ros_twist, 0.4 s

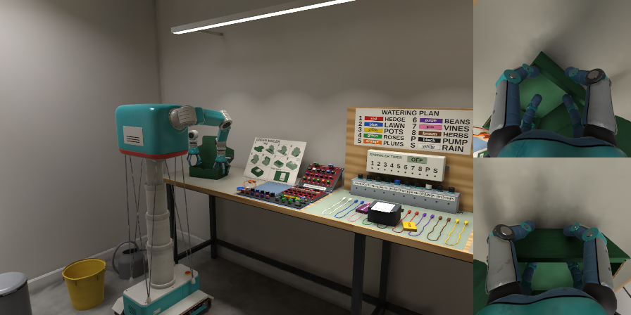R 506 -88 888, 0 0 -100, -85 53 0, 68, tips 0 -43 123, 32 0 123, 0 39 123, -38 0 123. L 423 108 935, -2 -1 -100, -16 99 -1, 56, tips 0 35 123, 35 0 123, 0 -34 123, -35 0 123. Base. Camera -1204 -1672 1454, 75 63 -20, 64 -77 -2

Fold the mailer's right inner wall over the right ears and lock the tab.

right_twist: {linear: {x: 0.016, y: -0.006, z: -0.019}, angular: {x: 0.06, y: 0.01, z: 0.00}}
right_gripper: {position: 0.068}
right_thumb: {thumb_x: 0.000, thumb_y: 0.000, thumb_z: 0.000}
right_index: {index_x: -0.014, index_y: 0.000, index_z: 0.000}
right_middle: {middle_x: 0.000, middle_y: 0.000, middle_z: 0.000}
right_ring: {ring_x: 0.000, ring_y: 0.000, ring_z: 0.000}
left_twist: {linear: {x: 0.000, y: 0.000, z: 0.000}, angular: {x: 0.00, y: 0.00, z: 0.00}}
left_gripper: {position: 0.056}
left_thumb: {thumb_x: 0.000, thumb_y: 0.000, thumb_z: 0.000}
left_index: {index_x: 0.002, index_y: 0.000, index_z: -0.002}
left_middle: {middle_x: 0.000, middle_y: 0.000, middle_z: 0.000}
left_ring: {ring_x: 0.000, ring_y: 0.000, ring_z: 0.000}
cmd_vel: {linear: {x: 0.000, y: 0.000}, angular: {z: 0.000}}
